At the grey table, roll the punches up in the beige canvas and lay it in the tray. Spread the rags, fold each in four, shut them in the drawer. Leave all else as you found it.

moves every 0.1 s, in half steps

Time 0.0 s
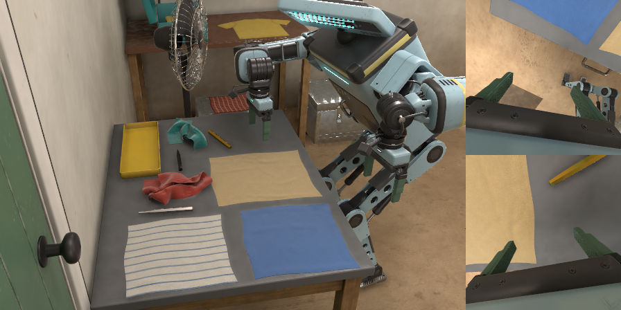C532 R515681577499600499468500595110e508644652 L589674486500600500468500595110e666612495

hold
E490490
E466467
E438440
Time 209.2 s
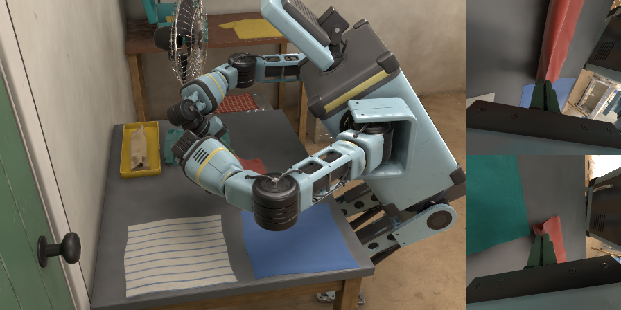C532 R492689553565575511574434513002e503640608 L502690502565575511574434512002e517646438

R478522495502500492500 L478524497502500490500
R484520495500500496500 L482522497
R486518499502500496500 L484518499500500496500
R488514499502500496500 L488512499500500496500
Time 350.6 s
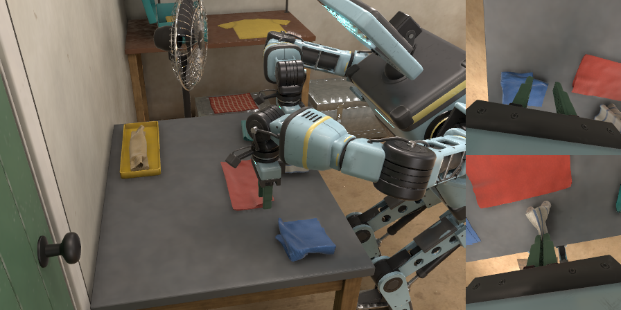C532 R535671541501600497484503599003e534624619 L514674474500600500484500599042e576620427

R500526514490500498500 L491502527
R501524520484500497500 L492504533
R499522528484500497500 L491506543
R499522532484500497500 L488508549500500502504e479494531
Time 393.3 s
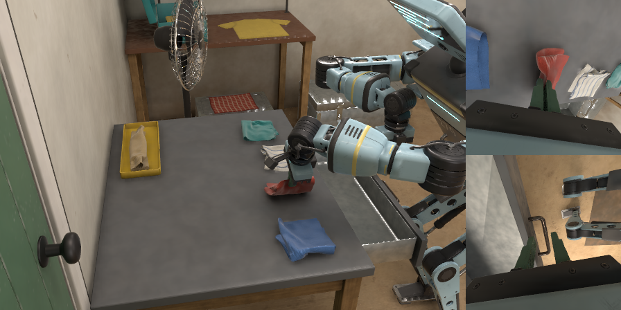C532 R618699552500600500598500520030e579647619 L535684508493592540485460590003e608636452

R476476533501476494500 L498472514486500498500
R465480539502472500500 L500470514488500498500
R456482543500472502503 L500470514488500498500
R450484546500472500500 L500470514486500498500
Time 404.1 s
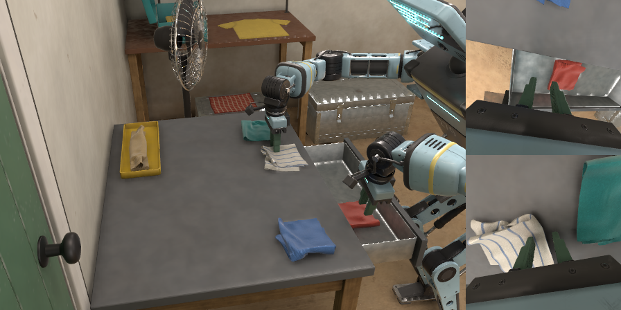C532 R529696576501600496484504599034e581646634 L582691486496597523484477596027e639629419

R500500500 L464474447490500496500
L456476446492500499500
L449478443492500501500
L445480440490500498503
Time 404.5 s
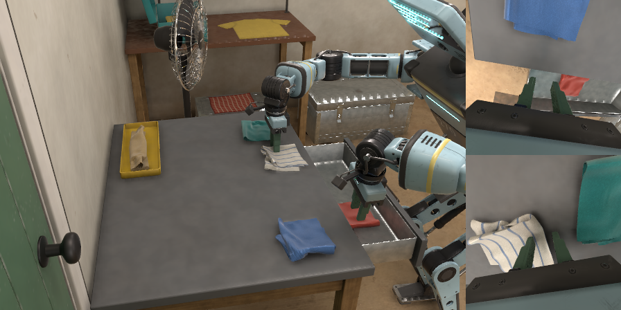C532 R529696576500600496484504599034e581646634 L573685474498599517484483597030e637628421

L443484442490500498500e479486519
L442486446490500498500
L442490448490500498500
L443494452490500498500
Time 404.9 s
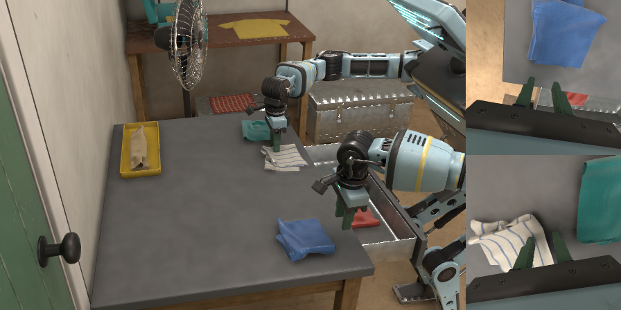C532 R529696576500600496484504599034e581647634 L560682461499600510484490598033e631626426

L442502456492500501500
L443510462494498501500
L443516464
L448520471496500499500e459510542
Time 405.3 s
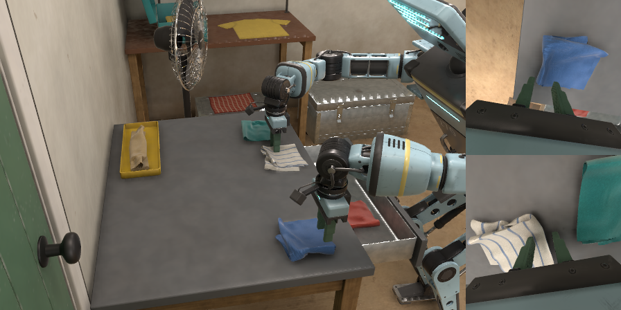C532 R529696576500600496484504599034e581647634 L547684452500600505483495598033e623628433

L468514483
hold
hold
L500500500
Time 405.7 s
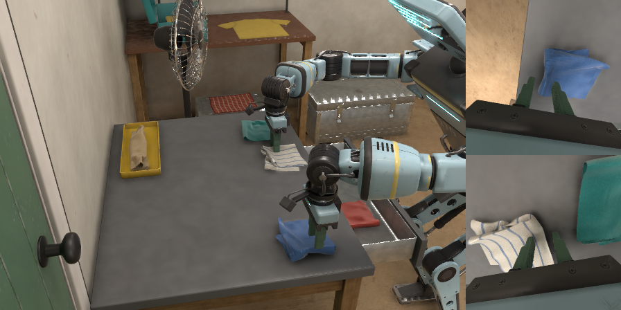C532 R529696576500600496484504599034e581647634 L543686450500600504483496599033e619629437

hold
hold
R500504500
R500506500
R500508500
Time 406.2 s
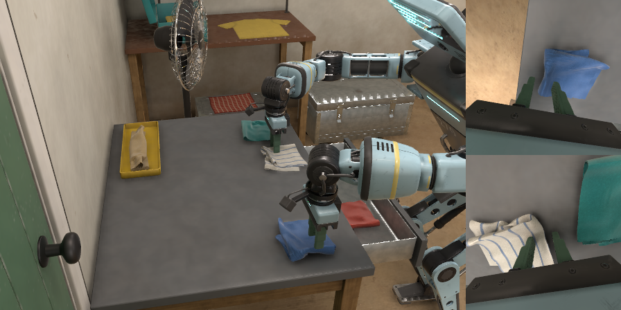C532 R529697576501600496484504599034e581647634 L543686450500600504483496599033e619629437

R500508500
R500510500
R500510500500500498496
R500508498
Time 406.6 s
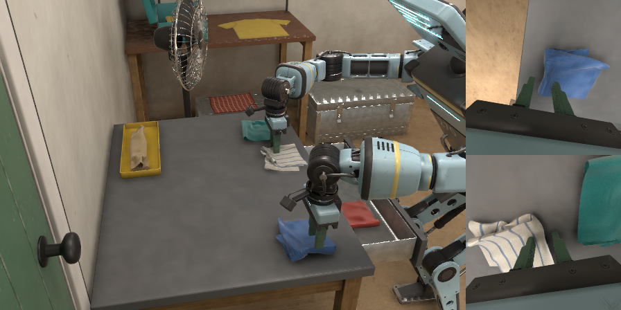C532 R529697575501600496484504599030e581647634 L543685450500600504483496599033e619629437

R501508496502500500496
R501508494
R503508496502500500496
R501508494
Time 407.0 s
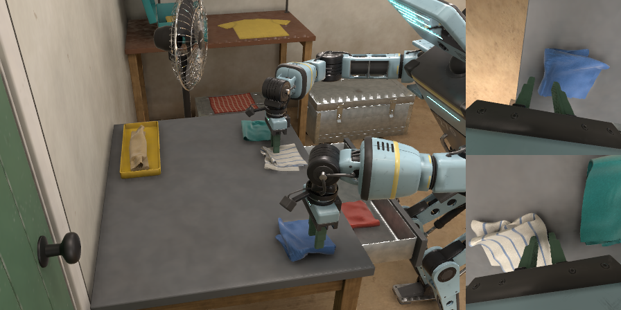C532 R529697575500600496484504599021e581647634 L543686450500600504483496599033e619629437

R501508494500500498496
R503508494
R503508494500500498496
R501508492
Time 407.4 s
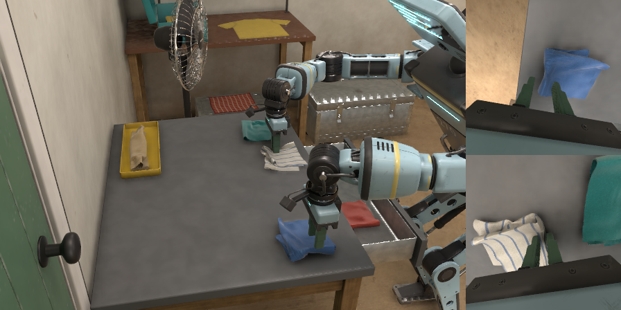C532 R529697573501600496484504599014e581647633 L543686450500600504483496599033e619629437

R501510494502500500496
R503508494
R503508494500500498497
hold
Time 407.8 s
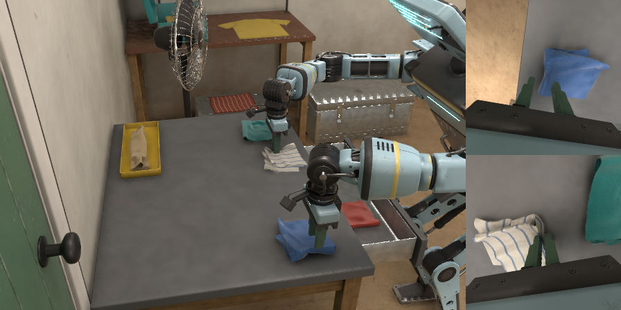C532 R529697572501600496484504599008e581647632 L543686450500600504483496599033e619629437

R500508498500500500497
hold
R500508498500500498497
hold
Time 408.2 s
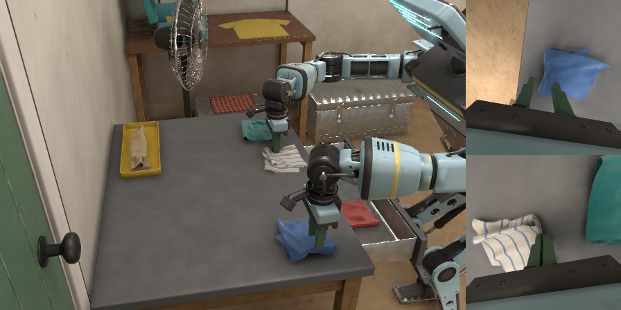C532 R529697572501600496484504599002e581647632 L543685450500600504483496599033e619629437

hold
R500500500500500500504
hold
R500500498502498500500
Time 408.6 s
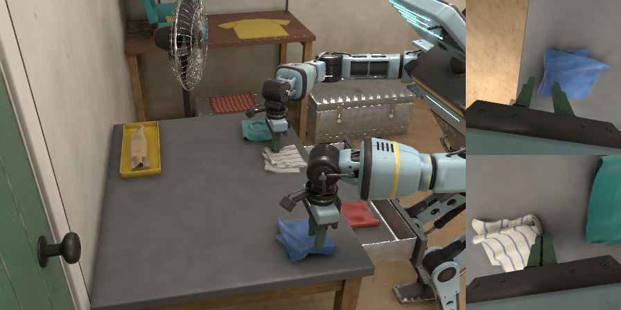C532 R529697572501600496484504599002e581647632 L543686450500600504483496599033e619629437

R503490494
R502478490
R502464486
R503456482502500500500
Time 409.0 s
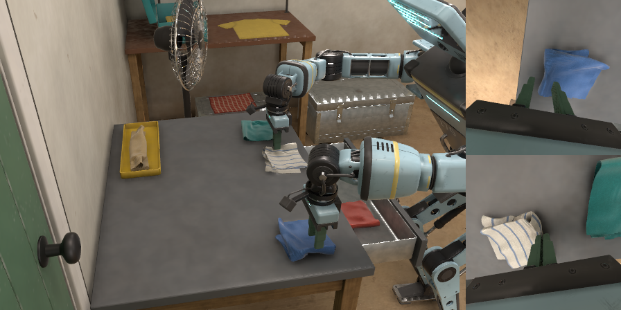C532 R530691570501600497483503599002e580645630 L543686450500600504483496599033e619629437

R503452480
R504452478502500500500
R504450474
R505450472502500500500
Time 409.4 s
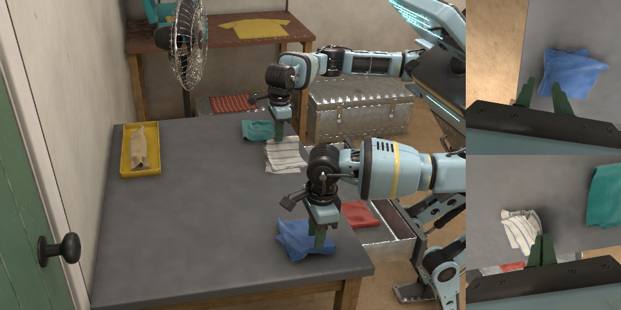C532 R531682565501600498483502599002e579639625 L543686450500600504483496599033e619629437

R505446468
R508446467
R510448467502500500500
R510454465
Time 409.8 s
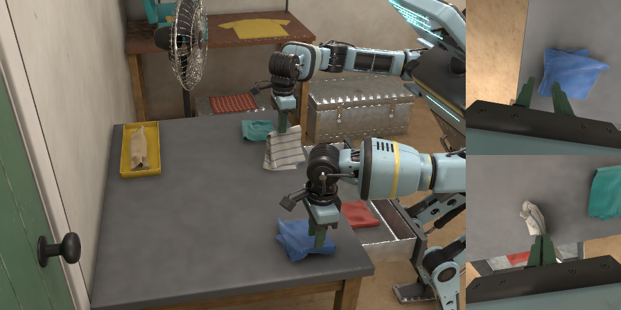C532 R533669557500600500483500599002e579633618 L543686450500600504483496599033e619629437

R510464463
R512474465
R517484468
R525490472e502484488
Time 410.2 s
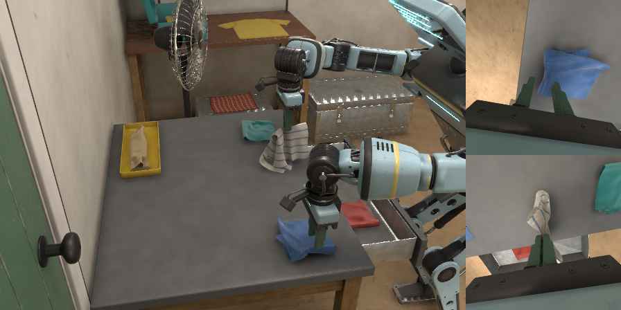C532 R536664550500600500483500599002e579629611 L543686450500600504483496599033e619629437

R535492473e503476496
R543492473
R551494474500500500500
R557496475
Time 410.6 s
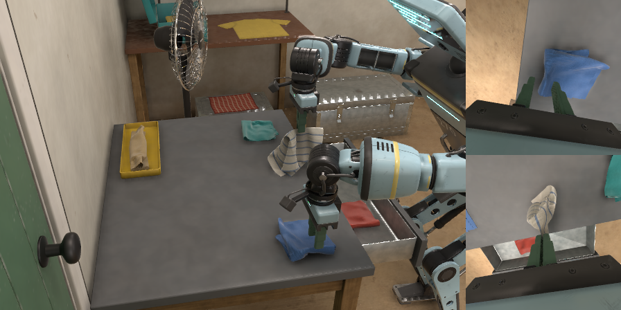C532 R547662544500600500483500599002e580626611 L543686450500600504483496599033e619629437

R561496478e501490506
R562496480e505474505
R560498482e505476505
R556500483
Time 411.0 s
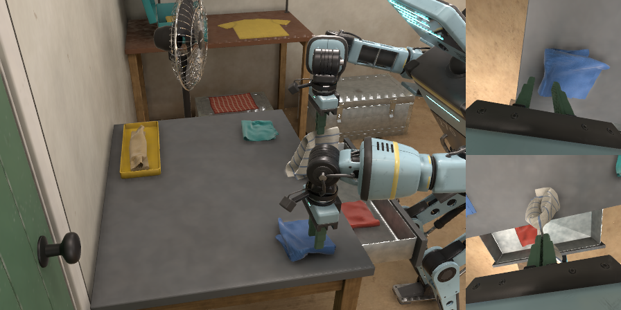C532 R560662540500600500483500599002e581622612 L543686450500600504483496599033e619629437

R551502484
R549510486
R549520486
R549526488
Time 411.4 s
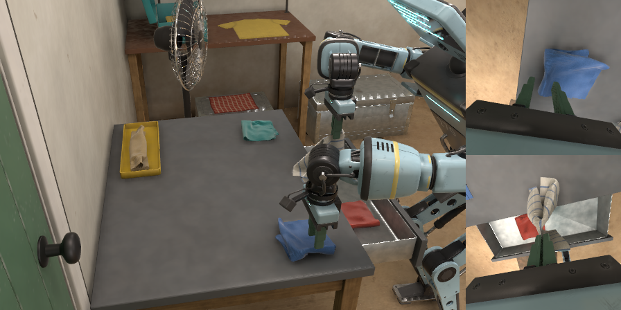C532 R571665536500600500483500599002e581623612 L543686450500600504483496599033e619629437

R548534490
R548540492
R550544492
R546542493
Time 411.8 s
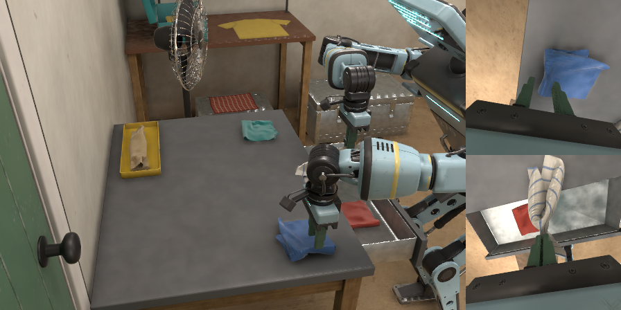C532 R582674534500600500483500599002e580626612 L543686450500600504483496599033e619629437

R527526496
R508510499
hold
hold
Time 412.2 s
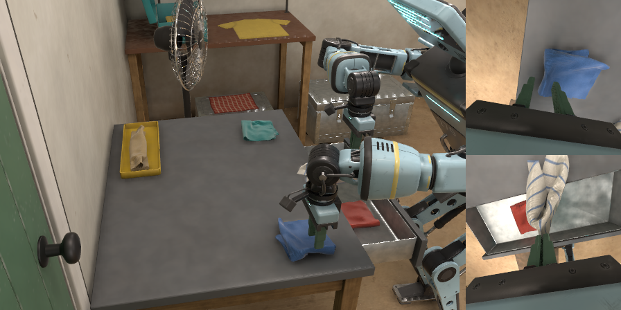C532 R584676534500600500483500599002e580628611 L543686450500600504483496599033e619629437

hold
hold
hold
hold
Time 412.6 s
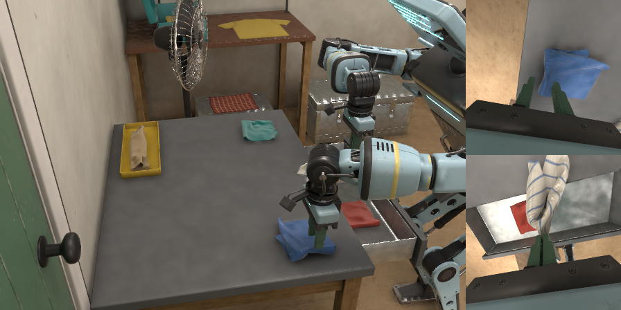C532 R584676534500600500483500599002e580628611 L543686450500600504483496599033e619629437

hold
hold
hold
hold
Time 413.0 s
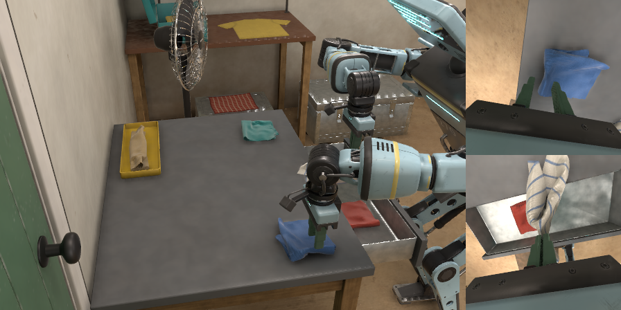C532 R584676534500600500483500599002e580628611 L543686450500600504483496599033e619629437

hold
hold
hold
hold
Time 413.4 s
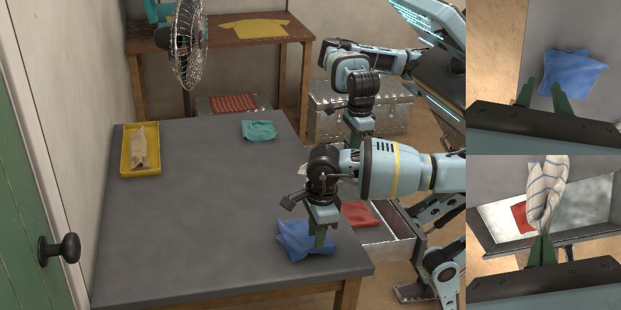C532 R584676534500600500483500599002e580628611 L543686450500600504483496599033e619629437

hold
hold
hold
hold
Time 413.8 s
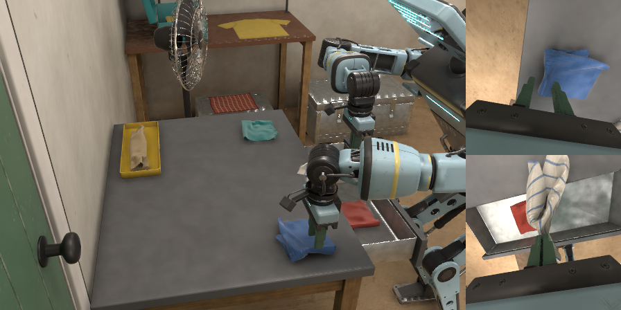C532 R584676534500600500483500599002e580628611 L543686450500600504483496599033e619629437

hold
R500524500 L497504506498500500505
R500548500 L494508509498500500509
R500556500 L492512509498500500500
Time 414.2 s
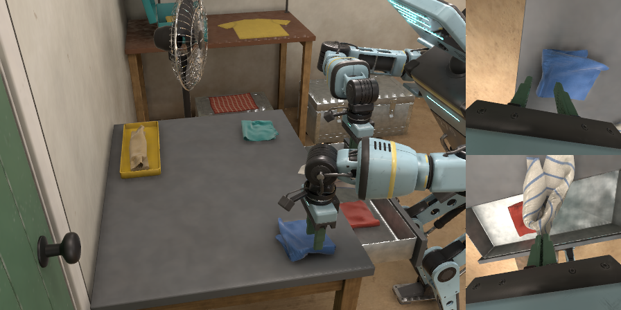C532 R584683534500600500483500599002e579631611 L542687451500600503483497599042e619629438

R500550498e498520502 L495510507498500502504
R502546500 L497510508
R502542500 L497510508498500500500
R500538502498500500500 L495512505
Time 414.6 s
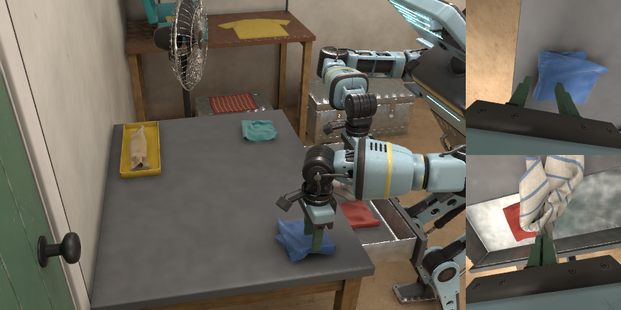C532 R584693534500600500483500599002e579636611 L541689453500600502483498599046e617630439

R497532504496500499500 L497512506498500500504
R499530506496502499500 L499512504
R501528508494502499500 L499512504
R500526514492500499500 L498510502
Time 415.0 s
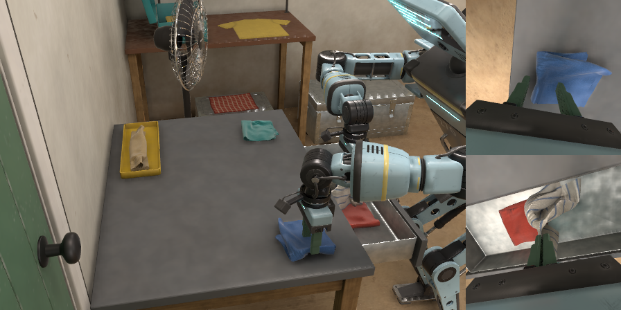C532 R584699536501600496484504599002e578641614 L541692454500600501483499599050e617631440

R496526522488500498500 L498508502
R495524528486500498500 L497506504
R497524532486500498500 L499508504
R496524534486500498500 L500508502
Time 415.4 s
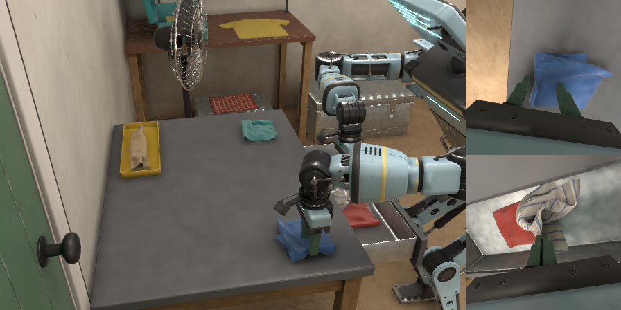C532 R583705542502599486484514598002e579646625 L540693454500600501483499599050e616632440

R494526536486500498500 L500508500
R494526536486500498500 L500506500
R494528536484500497500 L500506500
R496528536482500497500 L500506500
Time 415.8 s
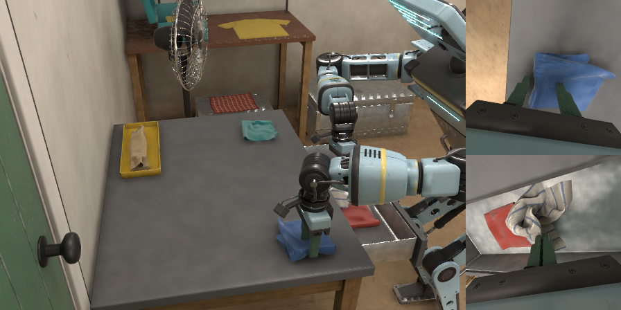C532 R581711550504597474484526595002e583651639 L540695454500600501483499599050e616633440

R494528536480500497500 L500506500
R494528534482500497500e530518564 L500506500
R494526534482500497500e531514558
R497524532484500497500 L500504498
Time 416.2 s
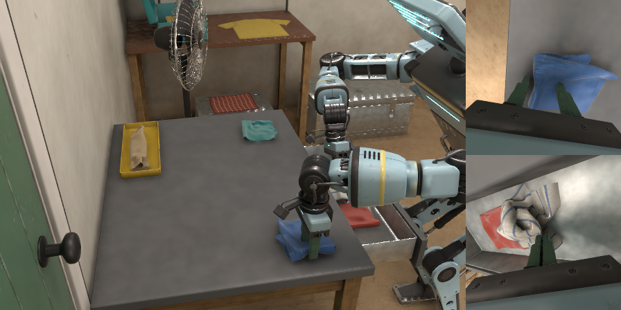C532 R580717558506592461485539591002e590656653 L540696454500600501483499599050e616634440

R497522530486500498500 L500504500
R495520528486500498500 L500504500
R496518526486500498500 L500504500
R496516526486500498500 L500504500
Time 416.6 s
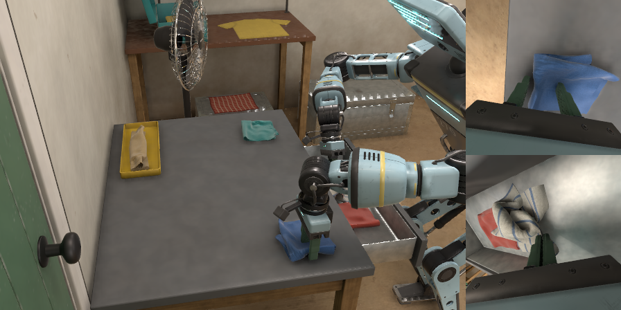C532 R579721564508587452485549586002e596659662 L540697454500600501483499599050e616634440

R496514524488500498500 L500504500
R498508514492500499500
hold
R498500500
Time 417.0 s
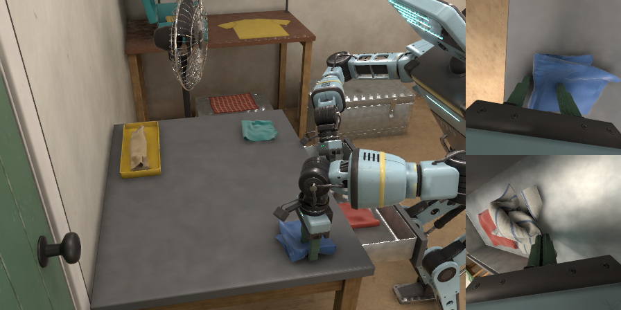C532 R578723566509585448486553584002e600661666 L540697454500600501483499599050e616634440

hold
hold
hold
R504490490506500501500
R505480483514500502500
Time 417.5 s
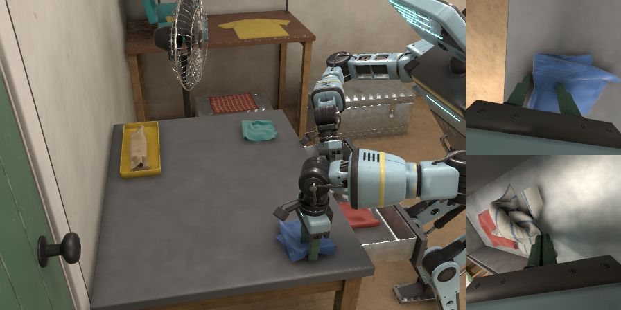C532 R578723566509585448486552584002e599660665 L540697454500600501483499599050e616634440

R504474478516500503500
R504474478516500501500
R505472481516500501500
R505470481514500502500
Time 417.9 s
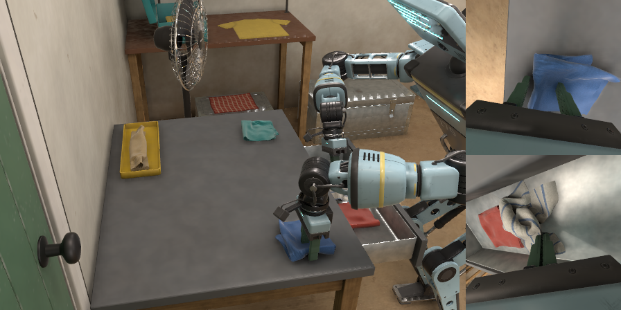C532 R580716561507591460485541590002e593657658 L540697454500600501483499599050e616634440

R505468481516500503500
R507466483518500503500
R507464481518500503500e473464457
R505462481518500503500
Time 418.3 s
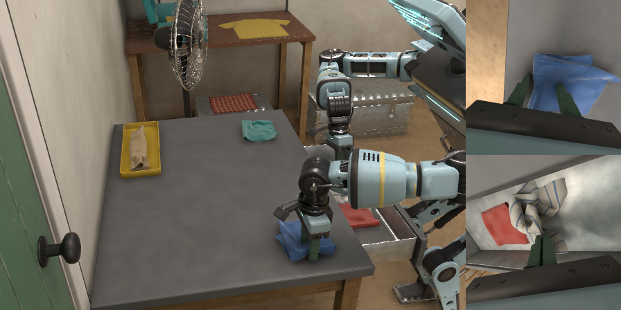C532 R581708557505596472484529595002e587650649 L540697454500600501483499599050e616634440

R505460483518500503500
R507458485518500503500
R506458487520500503500
R506458489518500503500
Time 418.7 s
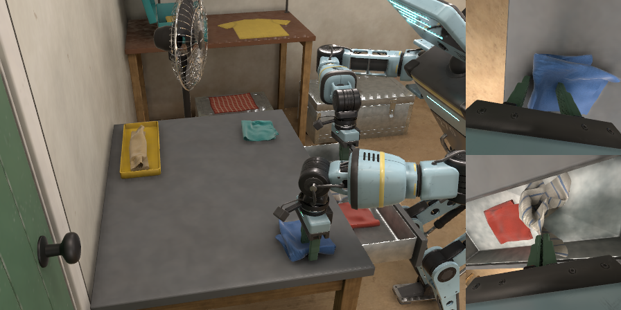C532 R583699553503599485484515598002e582643639 L540697454500600501483499599050e616634440

R503458492514500502500
R505460495512500502500
R505460495510500502500
R505458495508500501500
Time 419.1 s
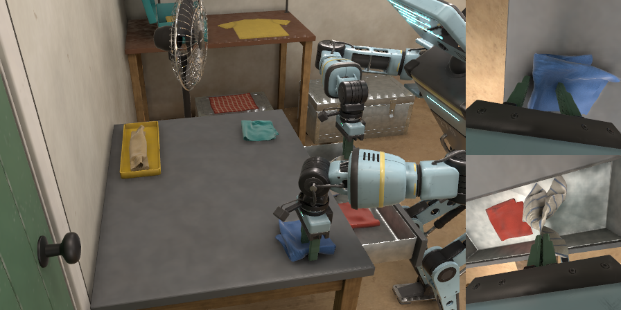C532 R584690552501600495484505599002e581636632 L540697454500600501483499599050e616634440

R504458499508500501500
R504462501510500502500e501464484
R502476498
hold
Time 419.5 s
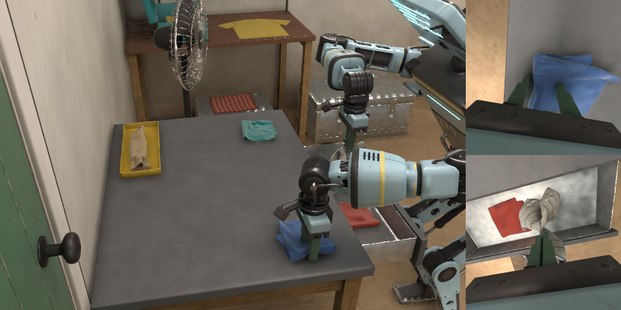C532 R585682551500600500484500599002e581630628 L540697454500600501483499599050e616634440

hold
hold
hold
hold
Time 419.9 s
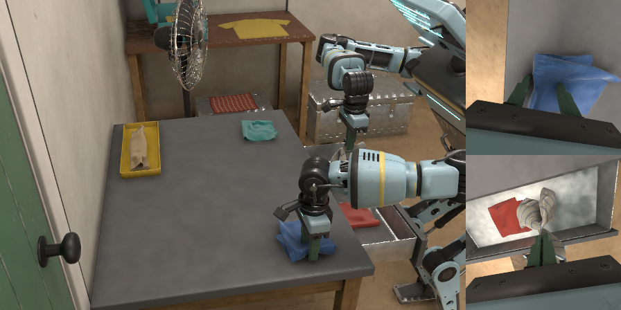C532 R585683551500600500484500599002e581630628 L540697454500600501483499599050e616634440

hold
hold
hold
hold
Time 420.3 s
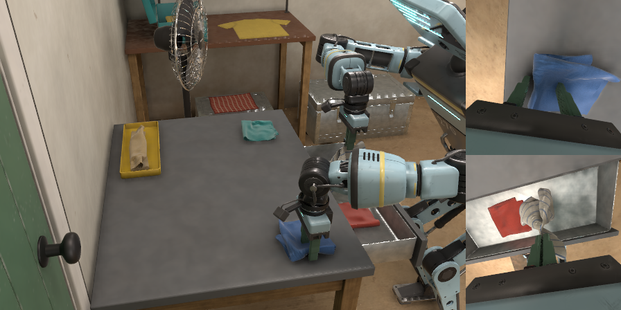C532 R585683551500600500484500599002e581630628 L540697454500600501483499599050e616634440

hold
hold
hold
hold
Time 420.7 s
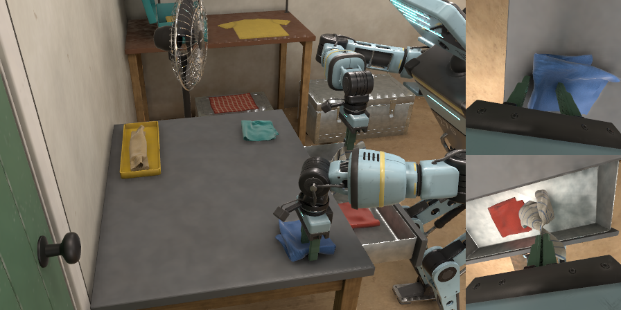C532 R585683551500600500484500599002e581630628 L540697454500600501483499599050e616634440

hold
hold
hold
hold
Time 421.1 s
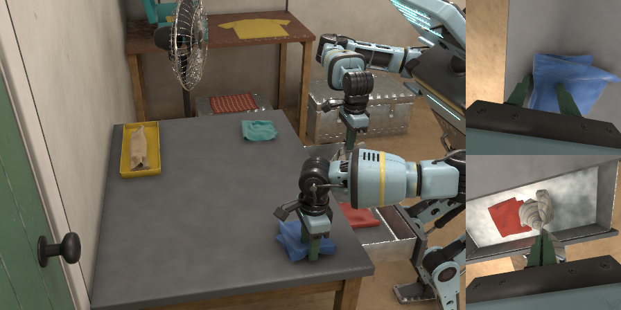C532 R585683551500600500484500599002e581630628 L540697454500600501483499599050e616634440

hold
hold
hold
hold
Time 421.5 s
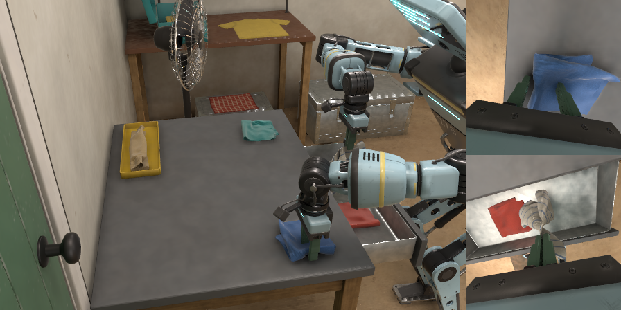C532 R585683551500600500484500599002e581630628 L540697454500600501483499599050e616634440

hold
hold
hold
hold
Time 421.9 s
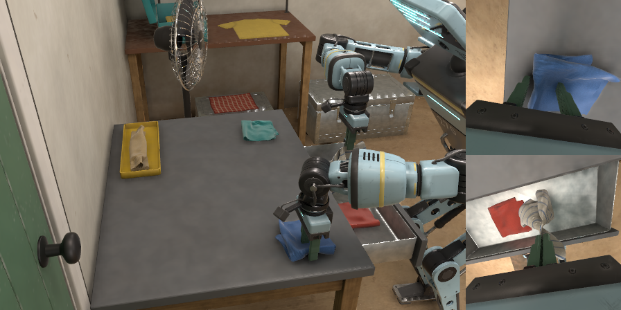C532 R585683551500600500484500599002e581630628 L540697454500600501483499599050e616634440

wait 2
L500502500
L500506500
L500510500
L500510500
